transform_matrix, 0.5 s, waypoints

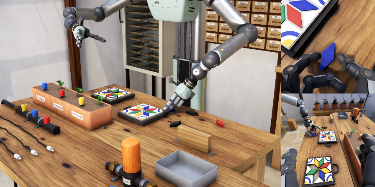R 552 -141 316, 6 95 -32, 100 -4 7, 126, tips 0 -75 145, 23 74 147, 0 74 147, -23 74 147. L 421 321 20, 30 -50 -81, -86 -52 0, 37, tips 0 28 145, 23 -103 128, 0 -27 147, -23 22 98. Base. Camera 1635 1422 646, -64 -70 -32, -73 68 -2
right matrix: -0.050 0.997 0.059 0.552 0.319 -0.040 0.947 -0.141 0.947 0.066 -0.316 0.316; gripper: 0.126; thumb: 0.000 -0.075 0.145; index: 0.023 0.074 0.147; middle: 0.000 0.074 0.147; ring: -0.023 0.074 0.147
left matrix: 0.420 -0.857 0.299 0.421 -0.697 -0.515 -0.499 0.321 0.581 0.002 -0.814 0.020; gripper: 0.037; thumb: 0.000 0.028 0.145; index: 0.023 -0.103 0.128; middle: 0.000 -0.027 0.147; ring: -0.023 0.022 0.098
base: 0.000 0.000 0.000

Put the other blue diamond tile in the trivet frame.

right matrix: -0.051 0.997 0.059 0.552 0.318 -0.040 0.947 -0.141 0.947 0.067 -0.315 0.316
left matrix: 0.420 -0.857 0.299 0.421 -0.697 -0.516 -0.499 0.321 0.581 0.001 -0.814 0.021; gripper: 0.009; thumb: 0.000 0.016 0.144; index: 0.023 -0.103 0.129; middle: 0.000 -0.015 0.146
